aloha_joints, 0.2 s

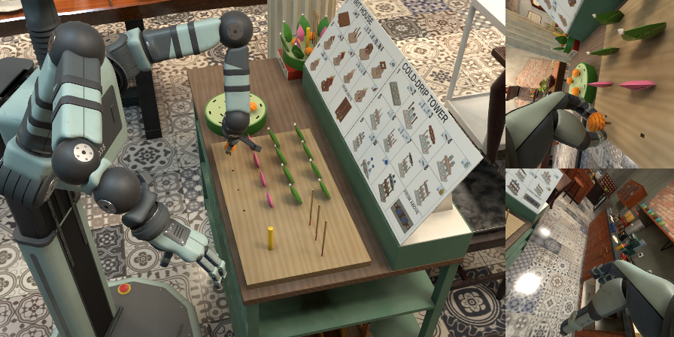R joints 155 -19 -61 119 -61 -15 -7, 443 -332 438, 0 0 -100, 100 0 0, 81, tips 13 -10 103, 18 89 104, 3 90 105, -11 90 102. L joints 106 24 18 115 64 0 72, 297 377 82, -34 0 -94, 1 -100 0, 28, tips 13 -19 105, 20 -59 105, 6 -59 106, -8 -34 53. Torso joints 791. Base. Camera 695 -876 1214, -19 71 -68, 97 24 -2
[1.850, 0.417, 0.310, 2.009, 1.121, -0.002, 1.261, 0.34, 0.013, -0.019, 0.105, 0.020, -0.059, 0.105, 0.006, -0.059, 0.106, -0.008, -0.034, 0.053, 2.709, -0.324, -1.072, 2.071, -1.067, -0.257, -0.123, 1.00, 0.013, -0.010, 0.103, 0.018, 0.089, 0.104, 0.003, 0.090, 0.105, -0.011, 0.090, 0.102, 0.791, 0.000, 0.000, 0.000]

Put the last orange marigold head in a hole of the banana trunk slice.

[1.918, 0.549, 0.178, 2.048, 1.076, 0.105, 1.148, 0.16, 0.013, -0.022, 0.105, 0.020, -0.058, 0.105, 0.006, -0.057, 0.105, -0.008, -0.034, 0.054, 2.708, -0.324, -1.072, 2.070, -1.066, -0.257, -0.123, 1.00, 0.013, -0.010, 0.103, 0.018, 0.089, 0.104, 0.003, 0.090, 0.105, -0.011, 0.090, 0.102, 0.791, 0.000, 0.000, 0.000]
